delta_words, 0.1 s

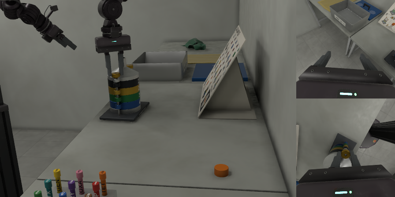R -125 268 1178, 0 100 0, -96 0 -29, 29. L -361 226 1568, 59 70 40, 56 0 -83, 95. Base. Camera 438, -2 30 95, 100 5 0

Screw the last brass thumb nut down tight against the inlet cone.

R left 1 up 1 cw 27 close 13 L right 0 B500500500
